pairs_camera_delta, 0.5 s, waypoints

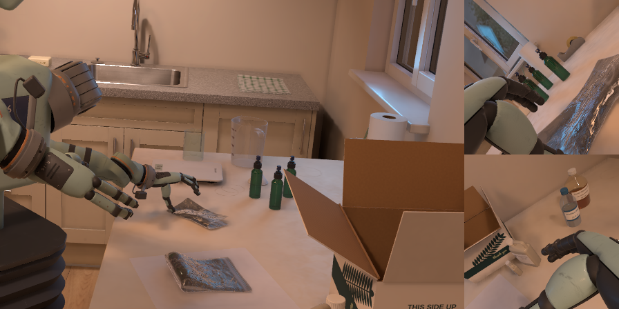R -174 43 965, 36 21 91, 73 55 -42, 81, tips 13 -10 103, 18 89 104, 3 90 105. L -128 122 1866, 41 77 50, -79 57 -23, 67, tips 12 -1 105, 18 -80 105, 3 -81 105. Camera 717, 8 -95 -30

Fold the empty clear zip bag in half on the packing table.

R: position x=+1 y=+0 z=+0 rotation rx=-0.1 ry=+0.1 rz=+0.1 | L: position x=+1 y=+1 z=+1 rotation rx=-0.1 ry=+0.2 rz=+0.0 grip=+7 thumb thumb_x=+1 thumb_y=+7 thumb_z=-1 index index_x=+0 index_y=+0 index_z=+0 middle middle_x=+0 middle_y=+0 middle_z=+0
